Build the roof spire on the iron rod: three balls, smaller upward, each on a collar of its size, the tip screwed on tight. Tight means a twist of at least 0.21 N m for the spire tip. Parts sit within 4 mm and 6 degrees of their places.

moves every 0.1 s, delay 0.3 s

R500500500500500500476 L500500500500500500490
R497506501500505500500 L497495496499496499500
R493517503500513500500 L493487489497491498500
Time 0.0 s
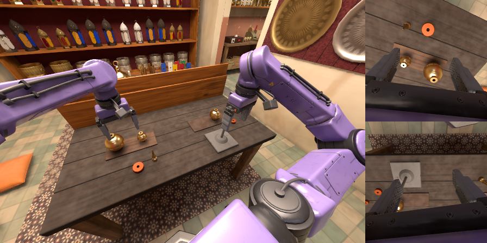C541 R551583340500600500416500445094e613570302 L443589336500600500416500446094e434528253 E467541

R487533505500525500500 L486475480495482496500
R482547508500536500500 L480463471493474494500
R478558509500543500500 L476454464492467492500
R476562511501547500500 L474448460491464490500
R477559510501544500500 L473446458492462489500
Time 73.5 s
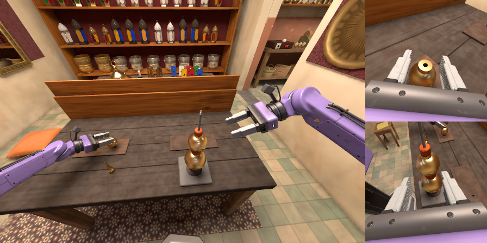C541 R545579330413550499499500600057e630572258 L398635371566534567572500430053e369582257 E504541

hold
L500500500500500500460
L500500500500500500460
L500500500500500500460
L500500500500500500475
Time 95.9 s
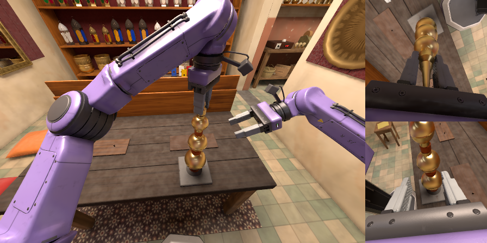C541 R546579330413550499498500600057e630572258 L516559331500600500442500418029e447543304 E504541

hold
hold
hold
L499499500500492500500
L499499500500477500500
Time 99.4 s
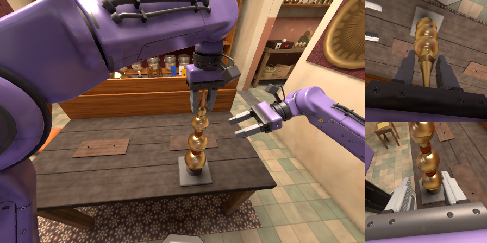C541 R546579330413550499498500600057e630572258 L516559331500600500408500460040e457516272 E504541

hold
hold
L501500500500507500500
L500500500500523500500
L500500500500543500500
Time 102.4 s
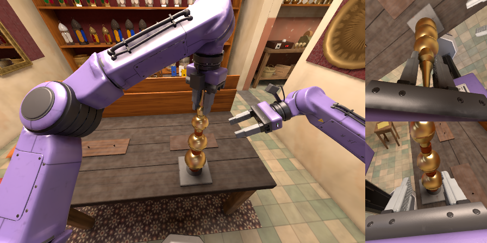C541 R546578330413550499498500600057e630572258 L516559331500600500558500418029e445537300 E504541

L501500501500576500500
L501500501500560500500
L501500501500541499500
hold
hold
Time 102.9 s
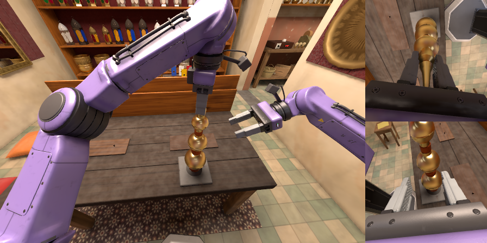C541 R546578330413550499498500600057e630572258 L516559331499600500459500409029e447542303 E504541

hold
L501500500500501500500
hold
hold
hold
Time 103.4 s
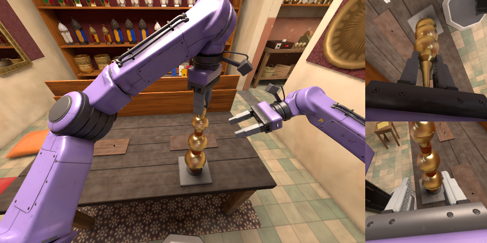C541 R546578330413550499498500600057e630572258 L516559331500600500442500419029e447544304 E504541

L501500500500499500511
hold
hold
hold
L499499499500492500500
L499500500500477500500
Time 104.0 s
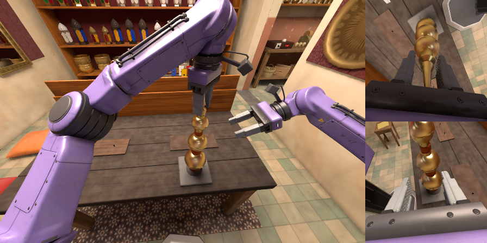C541 R546578330413550499498500600057e630572258 L516559331500600500442500418040e447544304 E504541

L500500500500458500500
L500500500500439500500
L500499500500427500500
L500499500500419500500e495474483
L500499500500416500500
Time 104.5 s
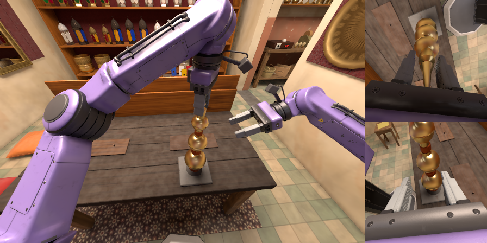C541 R546578330413550499498500600057e630572258 L516559331500600500471500404040e446541302 E504541

L500500500501415500500
L500500500501415500500
L499500500501415500500e503474476
L499499500500415500500
L499499500500415500500
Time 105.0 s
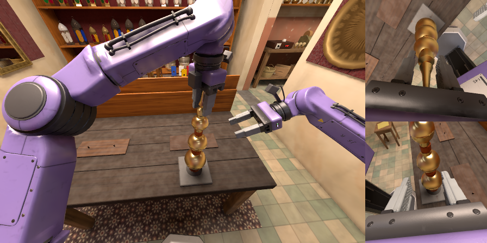C541 R546579330413550499498500600057e630572258 L516559331500600500569500428040e445531295 E504541

L500499501500415500500
L500499500501415500500e511481475
L500499500501415500500
L500499500501415500500
L500500500500415500500
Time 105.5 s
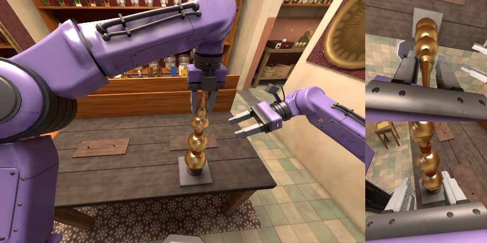C541 R546579330413550499498500600057e630572258 L516559331500600500596500528040e448522285 E504541

L500499500500415500500
L500499500500415500500
L500499500500415500500e516493480
L499500500501415500500e511495486
L499500500501415500500e506497492
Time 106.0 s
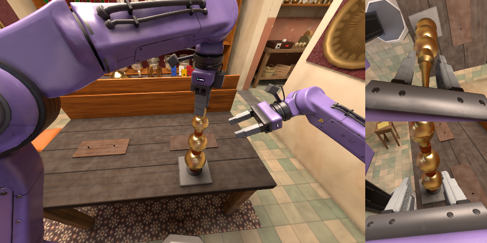C541 R546579330413550499498500600057e630572258 L516559331500600500519500598040e454517276 E504541

L499500500500415500500e503499496
L500500500500414500500e501500499
L500500500500414500500e500500501
L500500500500414500500e498500502
L500500500500415500500e498500502
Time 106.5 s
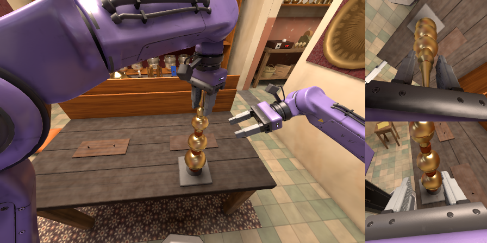C541 R546579330413550499498500600057e630572258 L516559331500600500422500562040e457516272 E504541

L499500500500415500500e498501501
L499500500500424500500e501500499
L500499500500439500500
L500499500500459500460e501500499
L500499500500477500500
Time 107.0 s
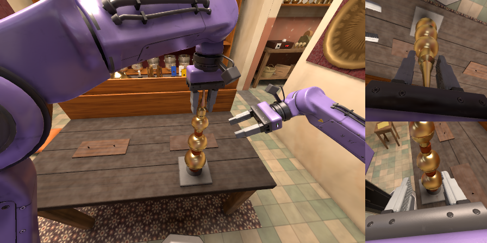C541 R546579330413550499498500600057e630572258 L516559331500600500408500460040e457516273 E504541

L500500500
hold
L500500500500507500500
L500500500500523500500
L500500500500542500500
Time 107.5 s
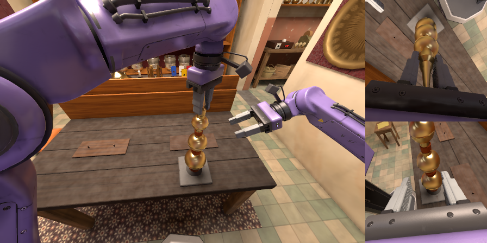C541 R546579330413550499498500600057e630572258 L516559331500600500429500430029e458516273 E504541

L500500500500561500500e484506517
L500500500500573499500
L500501500500581499500
L500501500499584499500e481513526
L500501500500585500500
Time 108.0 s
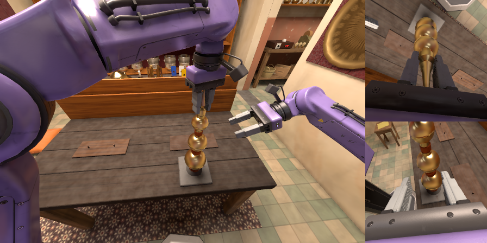C541 R546579330413550499498500600057e630572258 L516559331499600500403500474029e454517276 E504541

L500500500499585500500e484518528
L500500500499585500500
L500500500499585500500
L499500500499585499500e490524527
L499500500499585499500
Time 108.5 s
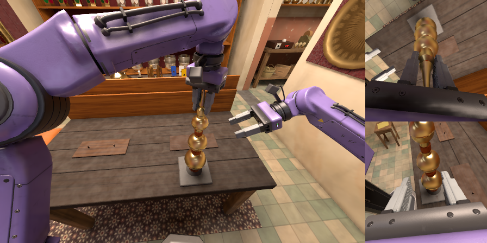C541 R546579330413550499498500600057e630572258 L516559331499600500432499573029e448522286 E504541

L499500500499585499500e493528527
L499500501499585499500
L499500501499585500500
L499500501499585500500
L499500501499585500500e501515511
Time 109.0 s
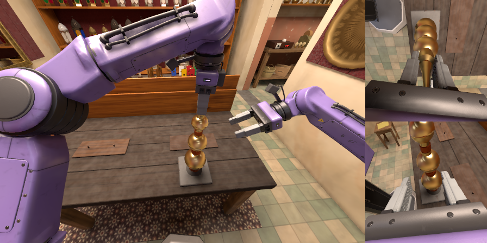C541 R546578330413550499498500600057e630572258 L516559331500600501534500594029e445531295 E504541

L499500501499585500500e501508506
L499500501500585500500e501502502
L500500501500586500500e501499499
L500500501500586500500e501499499
L500500501500586500500e501499499
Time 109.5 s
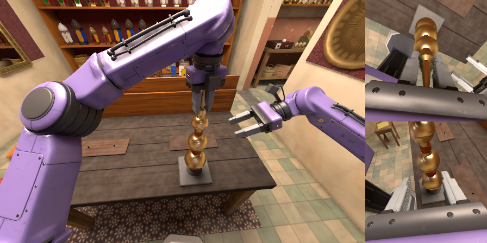C541 R546579330413550499498500600057e630572258 L516559331500600500599500514029e445537300 E504541

L500500501500585500500e500500500
L500500501500585500500e500501501
L500500501500585500500e500503502
L500500501500585500500
L500500501500585500500
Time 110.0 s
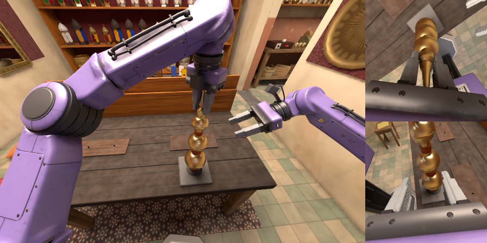C541 R546579330413550499498500600057e630572258 L516559331500600500557500418029e445537300 E504541

L500500501500577500500
L500500501500561500500
L500500501500541499500
hold
hold
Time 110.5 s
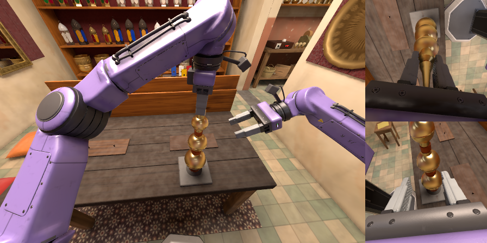C541 R546579330413550499498500600057e630572258 L516559331499600500459500409029e446542303 E504541

L500500501500504500500
hold
hold
hold
L500500501501499500511
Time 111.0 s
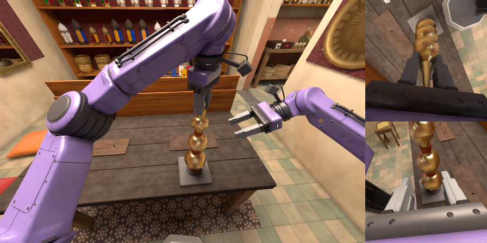C541 R546579330413550499498500600057e630572258 L516559331500600500442500419029e447544304 E504541

hold
hold
hold
L500500499500491500500
L500500499499477500500
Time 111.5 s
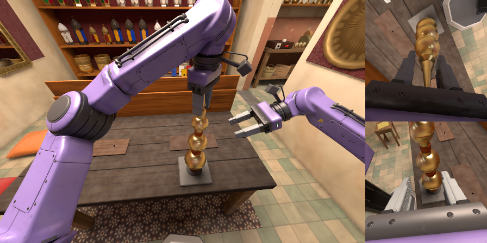C541 R546579330413550499498500600057e630572258 L516559331500600500442500419040e447544304 E504541

L500500499499458500500
L500500499500439500500
L500500499500426500500
L500500500500419500500e496473481
L500499500500417500500
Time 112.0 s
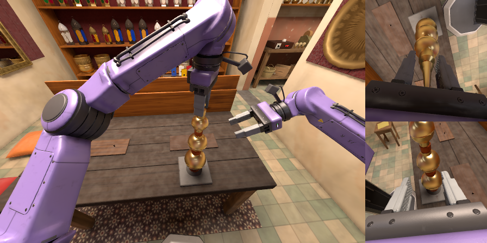C541 R546579330413550499498500600057e630572258 L516560331500600500471500404040e446540302 E504541

L500499501500416500500
L500499501500415500500e502474477
L499499500501415500500
L499499500501415500500
L499500500501415500500
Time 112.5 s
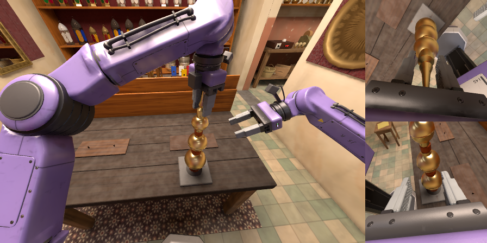C541 R546579330413550499498500600057e630572258 L516559331500600499569500427040e445530294 E504541

L500500500500415500500e511480475
L500499500500415500500
L500499500500415500500
L500499500500414500500
L500499500500414500500
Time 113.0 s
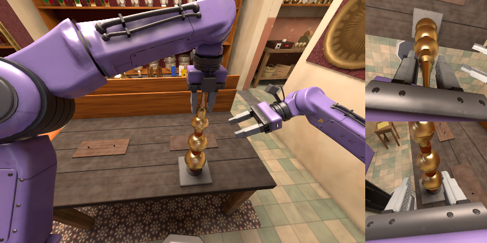C541 R546579330413550499498500600057e630572258 L516560331500600500596500528040e448522285 E504541

L500499500500415500500
L500499500501415500500
L500500500501415500500e514495484
L499500500500415500500e508498491
L499500500500415500500e502500498
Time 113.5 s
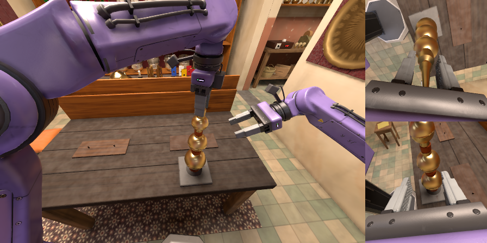C541 R546579330413550499498500600057e630572258 L516559331500600500519500598040e455517275 E504541

L499500501500415500500e501500500
L499500501500414500500e501500500
L500500500500414500500e501500499
L500500500500414500500e501500499
L500500500500415500500e501500499
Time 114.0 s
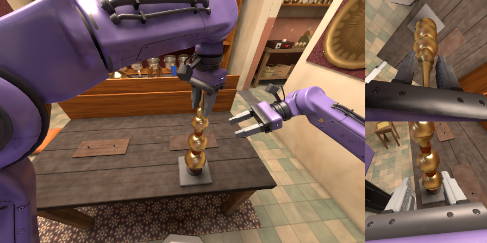C541 R546578330413550499498500600057e630572258 L516559331500600500422500562040e457516273 E504541

L500500500500415500500e500500500
L500500500500424500500e500500500
L500500499500439500500e498500502
L500500500500459500460
L500500500500477500500
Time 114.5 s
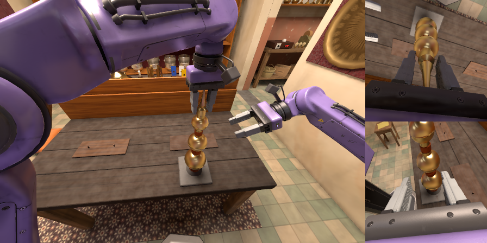C541 R546579330413550499498500600057e630572258 L516559331500600500408500460040e457516272 E504541

hold
hold
hold
hold
hold
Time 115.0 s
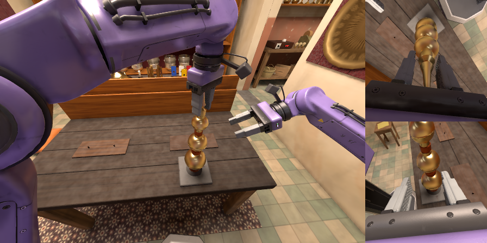C541 R546579330413550499498500600057e630572258 L516560331500600500429500430028e457516273 E504541

hold
L500499500500508500500
L500499500500523500500
L500499500500543500500
L500499500500561500500e484506518
L500499500500574500500
L500499500499581500500
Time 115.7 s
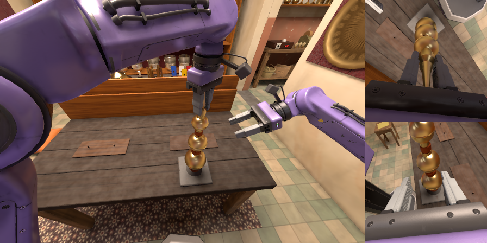C541 R546579330413550499498500600057e630572258 L516559331500600500422500438029e456516274 E504541

L500499500499584500500
L500499499499584500500e483516527
L500499500499585499500
L500499500499585499500
L499499500499585499500e488522527
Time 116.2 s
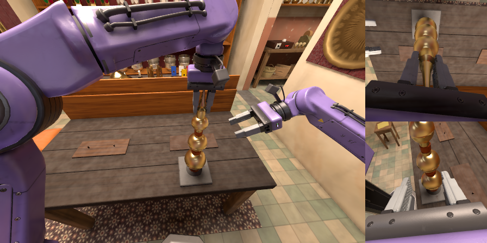C541 R546579330413550499498500600057e630572258 L516560331499600500404499527029e450520282 E504541

L499500500499585499500
L499500500499585499500e492526527
L499500500499585500500
L499500500500585500500e498528525
L499499501500585500500
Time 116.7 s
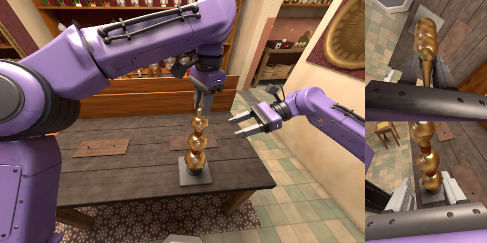C541 R546579330413550499498500600057e630572258 L516560331500600500480500598029e445527292 E504541

L499499501500585500500e501522517
L499499501500585500500e501514511
L499499502500585500500e501505504
L499499502500585500500e500501501
L499499502500586500500e500500500
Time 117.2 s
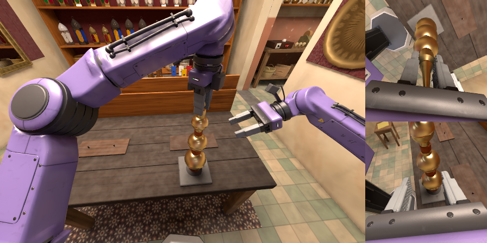C541 R546578330413550499498500600057e630572258 L516559331500600500578500563029e445536300 E504541

L499499502500586500500e500500500
L500499502500586500500e501500500
L500499502500585500500e501500500
L500499502500585500500e501501500
L500499502500585500500e501502501
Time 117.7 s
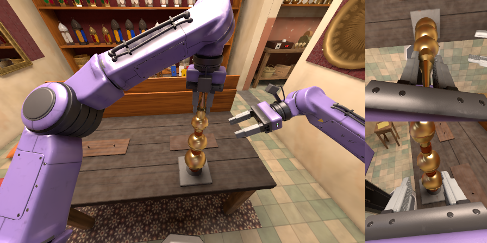C541 R546579330413550499498500600057e630572258 L516560331500600500591500460029e445537300 E504541

L500500501500585500500
L501500501500585500500
L501500501500577500500
L501499501500561500500
L501499501500541500500
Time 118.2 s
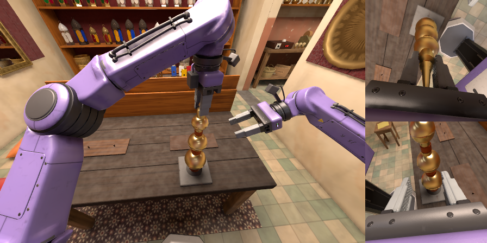C541 R546579330413550499498500600057e630572258 L516560331500600500507500400029e445539302 E504541

L501499501500523500500
hold
hold
hold
hold
